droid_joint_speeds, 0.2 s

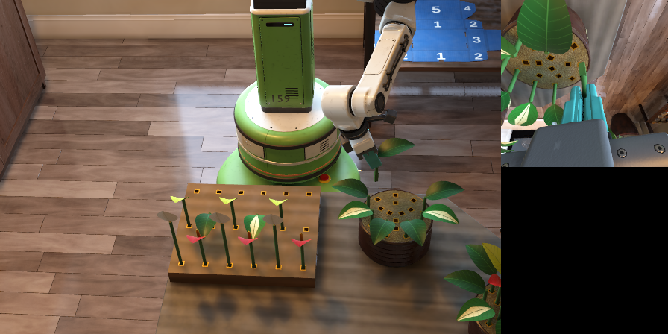R joints -77 76 101 93 -57 -93 54, 716 295 989, -10 36 -93, -96 -27 0, 7. Torso joints 582. Base. Camera 2089 247 2351, -70 -13 -71, -11 99 -8

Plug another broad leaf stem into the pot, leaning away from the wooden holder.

[0.06, -0.03, -0.11, -0.68, -0.09, 0.03, -0.11, 1.00, 0.005, 0.000, 0.000, 0.00]
